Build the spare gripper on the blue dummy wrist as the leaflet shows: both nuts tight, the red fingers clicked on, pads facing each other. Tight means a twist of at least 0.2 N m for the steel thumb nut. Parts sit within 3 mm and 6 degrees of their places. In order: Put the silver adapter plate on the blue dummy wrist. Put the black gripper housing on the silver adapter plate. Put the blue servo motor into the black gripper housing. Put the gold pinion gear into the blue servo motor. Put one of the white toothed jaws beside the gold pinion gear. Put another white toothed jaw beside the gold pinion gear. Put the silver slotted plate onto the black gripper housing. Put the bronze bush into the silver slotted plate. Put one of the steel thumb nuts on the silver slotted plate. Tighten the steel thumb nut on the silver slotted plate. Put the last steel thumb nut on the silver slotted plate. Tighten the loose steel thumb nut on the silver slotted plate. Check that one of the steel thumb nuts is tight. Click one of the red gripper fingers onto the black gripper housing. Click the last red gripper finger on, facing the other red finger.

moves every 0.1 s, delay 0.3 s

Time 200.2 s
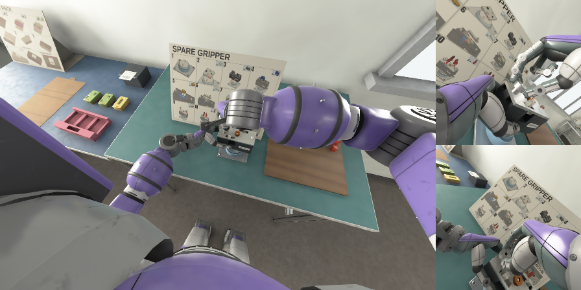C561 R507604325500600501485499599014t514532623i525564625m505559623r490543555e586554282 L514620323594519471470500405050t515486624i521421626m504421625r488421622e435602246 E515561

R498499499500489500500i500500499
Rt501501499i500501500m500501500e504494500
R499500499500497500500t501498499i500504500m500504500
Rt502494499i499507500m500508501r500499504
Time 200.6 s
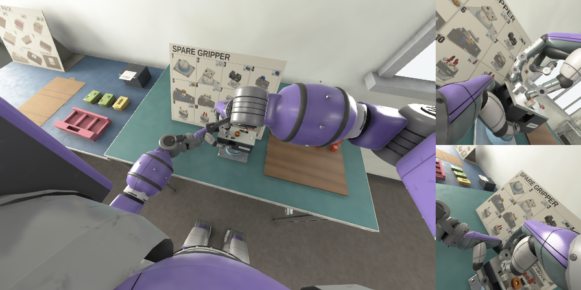C561 R507603325500600500471500596018t513529624i525565625m505561623r490543555e587553282 L514620323594519471470500404050t515486624i521421626m504421625r488421622e435602245 E515561

Rt502494500i499504500m501509501r500499505
Rt501496501i499501500m501506502r500499506
R500499500t500499501m501502501r500499505 Li500521496m501512496r499506499
R500493500r500499505
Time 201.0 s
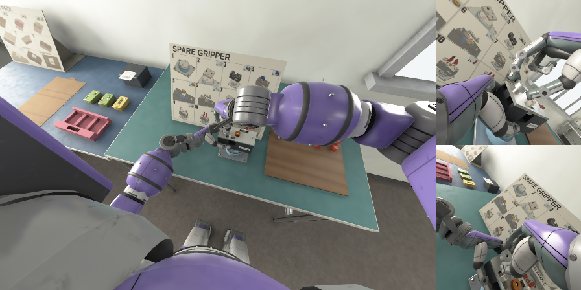C561 R507603325500600500467500595027t514526623i524570625m505567624r490542558e589551282 L514620323594519471471500404050t515486624i521421626m504421625r488421622e435602245 E515561

R500486500m500499500r500499504
R500479500
R500477500
R500484500
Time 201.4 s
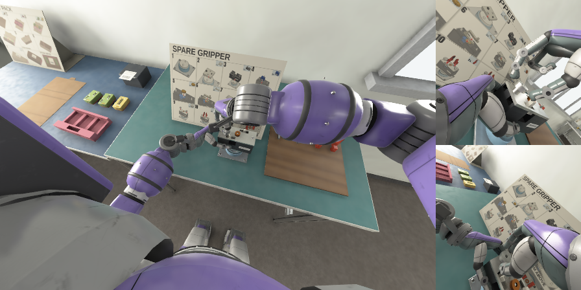C561 R507601325500600500467500594032t515523624i524570625m506570625r490541564e589551282 L514620323594519471471500404050t515486624i522421626m505421625r487421622e435602245 E515561

hold
hold
R500500501
R502500501t500498500i500503500m500502500
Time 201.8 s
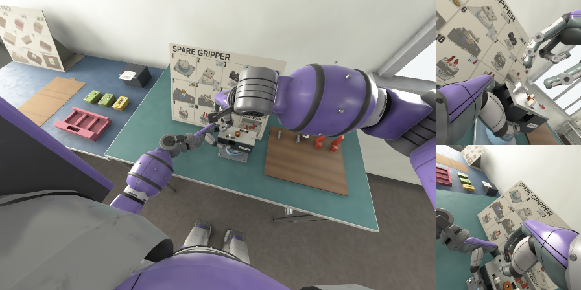C561 R507594324500600500467500595031t515523624i524570625m506570625r490540566e589547283 L514620323594519471471500404050t515486624i522421626m505421625r487421622e435602245 E515561

R513500501504501500500
R527500501509501500500
R540505501513502500500e535504470
R549511503516502500500e540506460
R555516503516502500500e541508452
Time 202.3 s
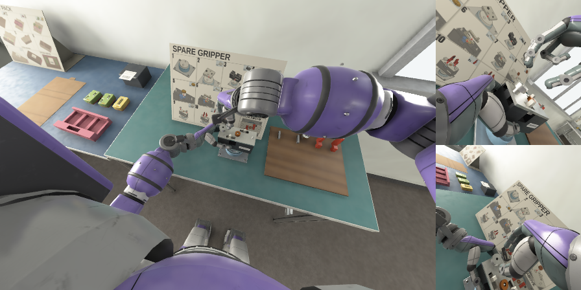C561 R510594325500600504468496595035t515522624i524572625m506572625r490540566e591547282 L514620322594519471471500404050t515486624i522421626m505421625r487421622e435602245 E515561

R558518504514502500500e538507449
R559518504511502500500e533503450
R558519505507502501500e527498453
R558519505503502501500e520493460
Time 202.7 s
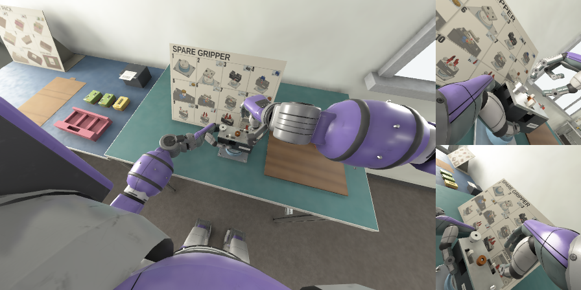C561 R531598327501597525471476592036t515521624i524573625m506572625r490540566e606549267 L514621323594519471471500404050t515486624i522421626m505421625r487421622e435602245 E515561

R557519506499503501500e515489469
R559520507494503501500
R556518508490502501500
R556517509488502500500
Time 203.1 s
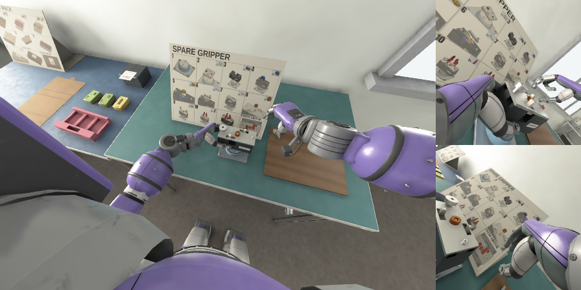C561 R555606329501594534473468591036t515521624i524573625m506572625r490540566e618549248 L514621323594519471471500404050t515486624i522421626m505421625r487421622e435602246 E515561

R551516508486502500500
R546514507486502501500
R537511506488502501500e497478519
R529509505490502500500e496481518
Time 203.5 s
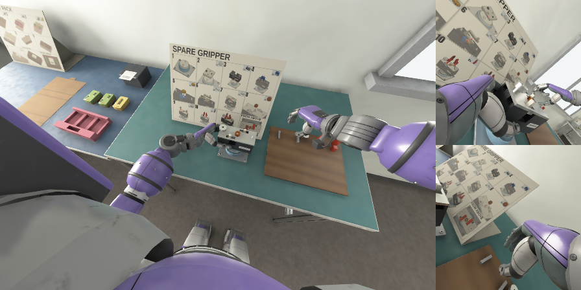C561 R579614332501598519477481595036t515521624i524573625m506572625r490540566e622542242 L514621323594519471471500404050t515486624i522421626m505421625r487421622e435602246 E515561

R523506504492502500500e496487515
R513504502495501500500
Lm499512497r501506499
hold
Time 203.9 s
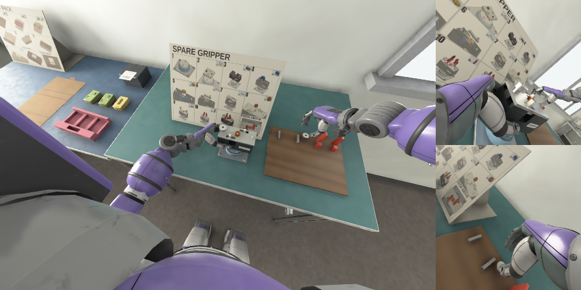C561 R593619333500600503479497598036t515521624i524573625m506572625r490540566e621533248 L514621323594519471471500404050t515486624i522421626m505421625r487421622e435602245 E515561

R500500500
R500500500
R500502500
R500510500
R500518500499500500500
R500522500
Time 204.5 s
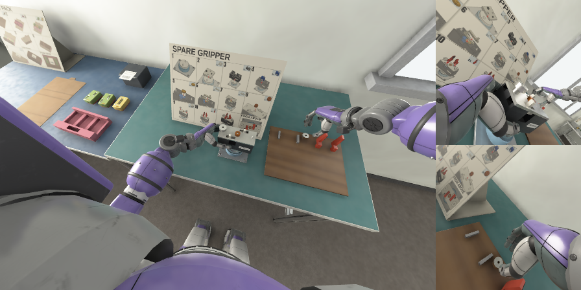C561 R595619333500600500480500598036t515521624i524573625m506572625r490540566e620532250 L514620323594519471471500404050t515486624i522421626m504421625r488421622e435602245 E515561

R500520501t500503500i500498500m500498500
R501517500t500505500i500493500m500495500
R500511501i500491500
R500506500t500504500i500496500m500495500
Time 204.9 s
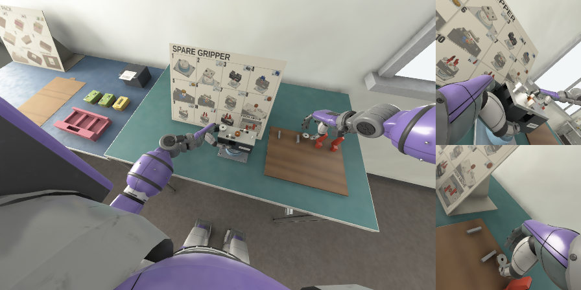C561 R595625333500600499480501598036t515521624i524573625m506572625r490540566e619535252 L514620323594519471471500404050t515486624i522421626m504421625r488421622e435602245 E515561

Rt500504500i500497500m500496500
Rt500504500
Rt501507498i500496499m500497499r500500499
Rt502516495i499492498m500493497r500500497
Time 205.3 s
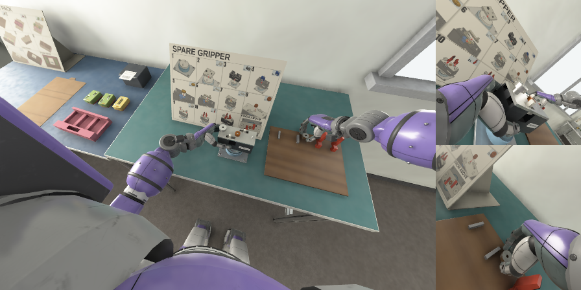C561 R595630334500600499480501598024t515526624i524565625m506567625r490540566e618538253 L514620323594519471471500404050t515486624i522421626m504421625r488421622e435602245 E515561

Rt502521493i498489497m499490496
Rt502518494i498490497r500500497
Rr500500497
Rt501515495m500492497
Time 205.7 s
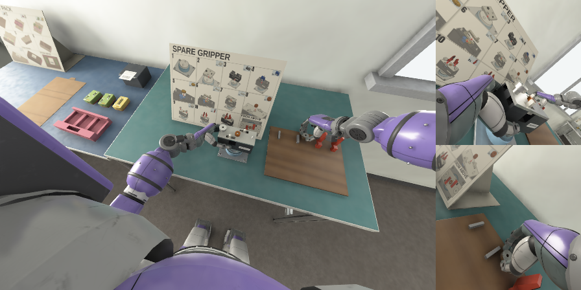C561 R595631333500600499480500598018t515530624i524563625m506564625r490540565e618538253 L514620323594519471471500404050t515486624i522421626m504421625r488421622e435602245 E515561

Rt501513496i499492497m501493497r500500497
R500499501t501511497i499493498m501494498
R500496501t501511497m500495498r500501497
R499492500500499500500t501511497i499495499
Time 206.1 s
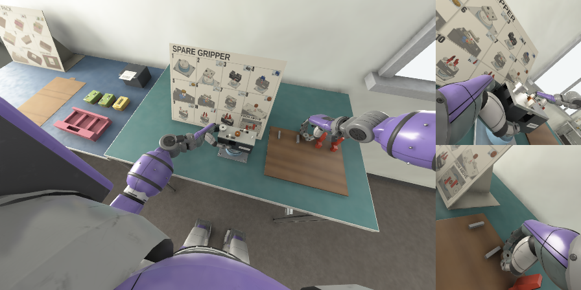C561 R595631333500600499480500598017t515531624i523563625m505563625r490540561e618538253 L514620323594519471471500404050t515486624i522421626m504421625r488421622e435602245 E515561

R493486498500495500500t501510498r500501498
R486481496500490500500t501509498r500501498
R481481495500483500500m500496499
R479484494500477500500t501508498i500496499m500497499r500501499e501495498
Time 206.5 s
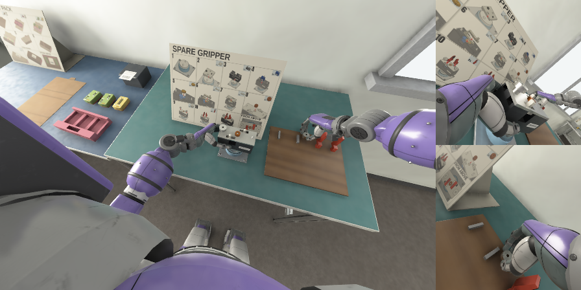C561 R595629333500600500479500598018t515530624i523563625m506564625r490541558e618537253 L514620323594519471471500404050t515486624i522421626m504421625r488421622e435602245 E515561

R476484494500472501500t501507498e501506495
R476485493500470501500t500506498i500497499e501511495
R475487494500469501500e498510502
R474487494500468501500m500497499e496508507
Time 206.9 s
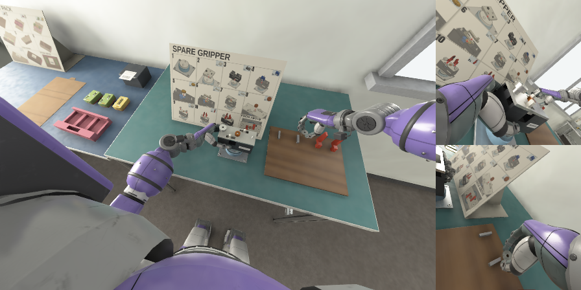C561 R588622332500600500458500591018t515530624i523563625m506564625r490542556e619532252 L514621323594519471471500404050t515486624i522421626m504421625r488421622e435602245 E515561

R473486494500468501500t501508498i499496499e494505511
R474487493500469501500t502510498i499495499m500495499e493504514
R474488494500470501500m500495498e491503517
R474488493499470501500t501510498i499494499m500494498e489502520
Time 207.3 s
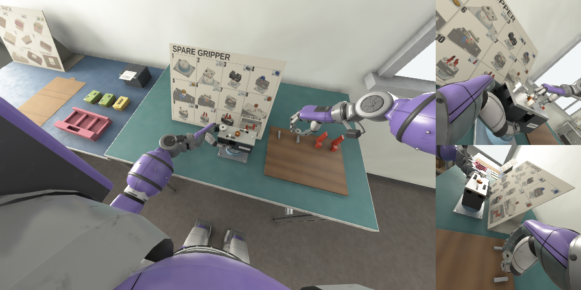C561 R578616329499600500423499564018t514529624i524563625m506564625r490543556e619536252 L514621323594519471471500404050t515486624i522421626m504421625r488421622e435602246 E515561

R474488493499470500500t501509498m500495498e487500522
R474488494499470500500t500507499i499496499m500497499e485499523
R473488494499470501500t500505499i499497499m500498499r500500501e482499524
R474488494499470501500t501504499i500498499r500500502e481499525 Li498522495m501511498r501506499
